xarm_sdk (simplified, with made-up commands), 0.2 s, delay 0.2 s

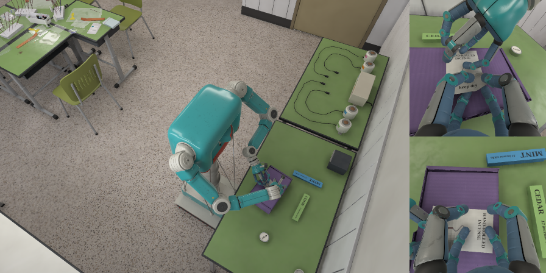R 488 32 876, 3 58 -82, 67 -62 -41, 44, tips 0 -30 124, 29 0 123, 0 27 123, -30 0 123. L 407 16 880, 77 -40 -50, 16 -64 75, 26, tips 0 17 123, 17 0 123, 0 -23 126, -17 0 123. Base. Camera 523 -735 2501, -32 44 -84, 84 54 -4
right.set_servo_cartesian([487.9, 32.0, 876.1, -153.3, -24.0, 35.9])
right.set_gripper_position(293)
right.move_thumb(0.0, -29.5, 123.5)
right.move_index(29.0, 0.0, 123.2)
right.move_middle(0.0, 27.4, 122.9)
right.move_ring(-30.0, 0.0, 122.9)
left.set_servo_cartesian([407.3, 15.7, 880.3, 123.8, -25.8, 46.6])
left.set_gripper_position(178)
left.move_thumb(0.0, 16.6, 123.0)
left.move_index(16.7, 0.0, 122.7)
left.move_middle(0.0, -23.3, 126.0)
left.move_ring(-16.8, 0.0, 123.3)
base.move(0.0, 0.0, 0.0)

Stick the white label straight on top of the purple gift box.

right.set_servo_cartesian([488.8, 29.3, 870.3, -153.6, -23.8, 36.0])
right.set_gripper_position(384)
right.move_thumb(0.0, -29.6, 123.5)
right.move_index(29.1, 0.0, 123.1)
right.move_middle(0.0, 40.6, 124.9)
right.move_ring(-36.4, 0.0, 124.6)
left.set_servo_cartesian([348.1, 21.4, 876.4, 117.3, -30.0, 45.1])
left.set_gripper_position(129)
left.move_thumb(0.0, 16.7, 123.0)
left.move_index(16.0, 0.0, 122.8)
left.move_middle(0.0, -16.3, 122.4)
left.move_ring(-16.6, 0.0, 123.3)
